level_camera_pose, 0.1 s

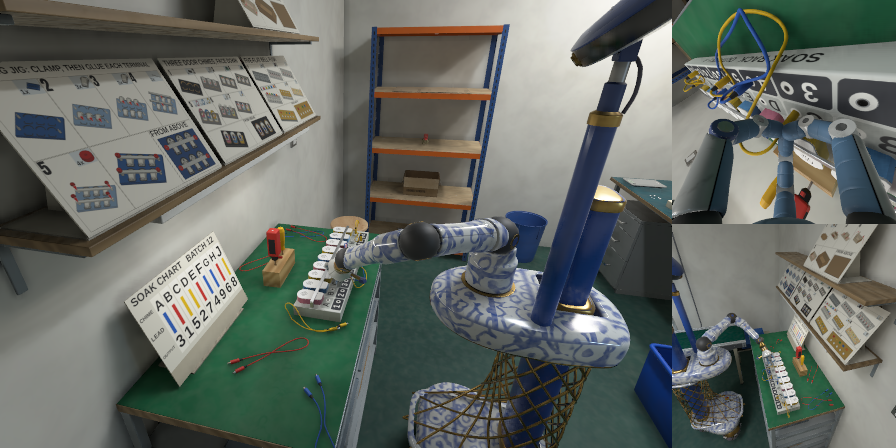R 2 768 1148, -12 69 71, -85 30 -43, 0, tips 0 -9 134, 6 3 131, -7 6 135. Base. Camera 837, 0 43 90, 100 0 0
R500692537488569571415530457000t500500500i500500500m500500500 B500500500

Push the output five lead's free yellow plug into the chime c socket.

R500692537488569571415530457007t500493498i507505501m494501497
